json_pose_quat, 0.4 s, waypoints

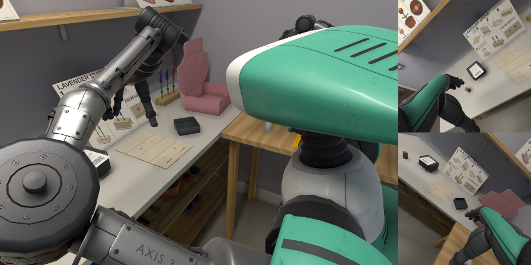R 328 -475 271, 0 0 -100, 100 0 0, 96, tips 15 -12 123, 21 106 124, 4 106 125, -13 107 122, -28 104 102. L 510 -5 303, 0 0 -100, -100 0 0, 96, tips 15 12 123, 21 -106 124, 4 -106 125, -13 -107 122, -28 -104 102. Base. Camera 124 394 556, 41 -77 -49, -89 -46 -2
{"right": {"position": [0.328, -0.475, 0.271], "rotation": [0.000, 0.707, 0.707, 0.000], "gripper": 0.096, "thumb": [0.015, -0.012, 0.123], "index": [0.021, 0.106, 0.124], "middle": [0.004, 0.106, 0.125], "ring": [-0.013, 0.107, 0.122], "little": [-0.028, 0.104, 0.102]}, "left": {"position": [0.510, -0.005, 0.303], "rotation": [0.000, 0.707, -0.707, 0.000], "gripper": 0.096, "thumb": [0.015, 0.012, 0.123], "index": [0.021, -0.106, 0.124], "middle": [0.004, -0.106, 0.125], "ring": [-0.013, -0.107, 0.122], "little": [-0.028, -0.104, 0.102]}, "base": [0.000, 0.000, 0.000]}

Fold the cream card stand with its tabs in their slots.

{"base": [0.051, -0.091, -0.001]}
